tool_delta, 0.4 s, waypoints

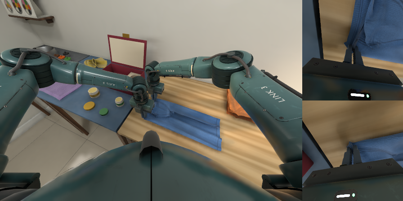R 20 472 432, 6 100 -1, 91 -6 -41, 7. L -38 473 308, 5 100 -2, 92 -6 -39, 6. Base. Head 0 49. Camera 1288, 0 75 66, 100 0 0

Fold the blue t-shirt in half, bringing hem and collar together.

R500503497500500500499 L499503496500499500501 B500500500
